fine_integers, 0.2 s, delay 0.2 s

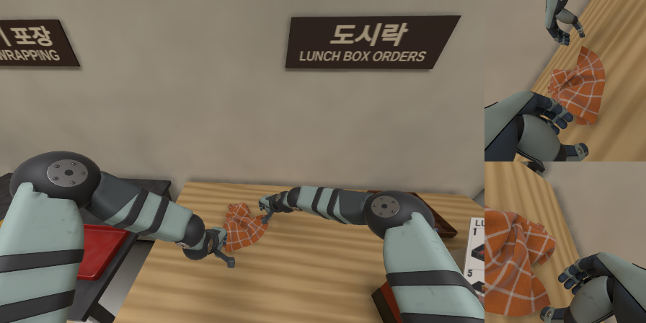R 645 -61 102, 9 -3 -100, 87 49 6, 38, tips 13 14 104, 17 64 105, 3 65 106, -10 65 102. L 467 101 117, -1 0 -100, -98 17 1, 32, tips 12 -17 104, 18 -62 105, 4 -62 105, -11 -62 102. Base. Camera 144 6 696, 83 5 -56, 7 -100 0
64456,-6068,10206,15353,26317,231,3782,1290,1420,10440,1742,6445,10528,318,6478,10550,-1043,6505,10177,46718,10051,11729,20116,-23949,-84,3223,1247,-1719,10439,1752,-6205,10531,375,-6199,10495,-1075,-6240,10250,0,0,0

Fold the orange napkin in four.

65825,-6444,8763,8707,27924,337,3804,1279,1359,10460,1739,6449,10526,317,6494,10555,-1040,6509,10174,46712,10060,11726,20095,-23975,-87,3252,1270,-1650,10465,1739,-6238,10503,378,-6151,10489,-1072,-6245,10246,-2,20,-1
